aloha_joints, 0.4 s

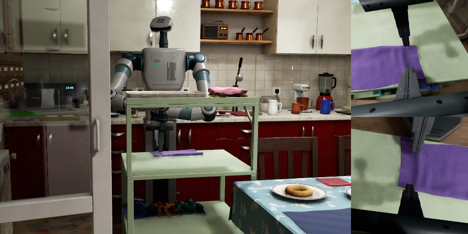R joints 54 24 -78 94 -124 92 -114, 566 -105 840, 0 -5 -100, 0 100 -5, 0. L joints 43 4 -100 109 0 -102 102, 454 -104 843, 66 -5 -75, 0 -100 7, 0. Torso joints 839. Base. Camera 2793 -467 1301, -97 20 -12, 20 98 1
[0.744, 0.073, -1.740, 1.902, -0.008, -1.777, 1.781, 0.00, 0.951, 0.425, -1.355, 1.639, -2.157, 1.597, -1.987, 0.00, 0.839, 0.000, 0.000, 0.000]

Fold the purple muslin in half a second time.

[0.743, 0.050, -1.743, 1.860, -0.003, -1.775, 1.769, 0.33, 0.944, 0.430, -1.339, 1.601, -2.093, 1.592, -2.034, 0.28, 0.840, 0.000, 0.000, 0.000]
